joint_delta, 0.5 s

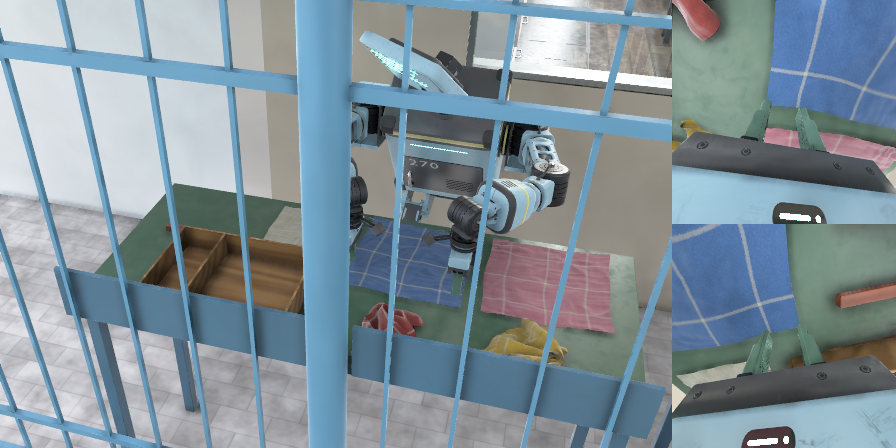R joints 132 13 -86 53 92 -99 -49, 667 -128 55, 1 0 -100, 100 -1 1, 36. L joints 134 17 -91 55 97 -96 -53, 666 154 52, 0 -1 -100, -100 2 0, 36. Torso joints 275. Base. Camera 2024 281 1170, -78 -25 -58, -31 95 0

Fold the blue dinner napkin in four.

R481513482531501529517500 L475507497520487523512500 T501
